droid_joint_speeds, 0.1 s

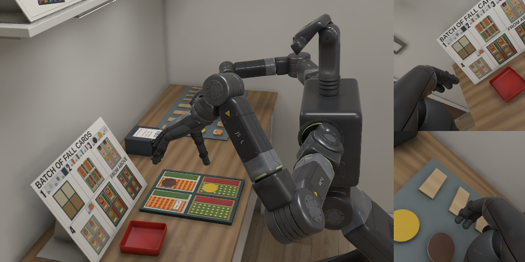R joints 82 75 -82 92 72 -50 23, 541 -449 869, 1 0 -100, 100 -1 1, 62, tips 15 8 124, 24 85 125, 6 85 125, -10 40 66, -21 39 60. L joints 120 84 -63 110 94 -104 26, 360 422 1168, 0 0 -100, -100 0 0, 96, tips 15 12 123, 21 -106 124, 4 -106 125, -13 -107 122, -28 -104 102. Torso joints 234. Base. Camera 69 1291 1725, 25 -85 -47, -96 -26 -3

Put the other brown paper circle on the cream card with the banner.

[-0.23, -0.04, -0.06, -0.05, -0.15, 0.27, 0.11, 0.35, 0.000, 0.000, 0.000, 0.000, 0.000, 0.000, 0.000, 0.000, 0.000, 0.000, 0.000, 0.000, 0.000, 0.000, 0.000, 0.00, 0.00, 0.00, 0.00, 0.00, 0.00, 0.00, 0.00, 0.000, 0.000, 0.000, 0.000, 0.000, 0.000, 0.000, 0.000, 0.000, 0.000, 0.000, 0.000, 0.000, 0.000, 0.000, 0.000, 0.000, 0.000, 0.00]
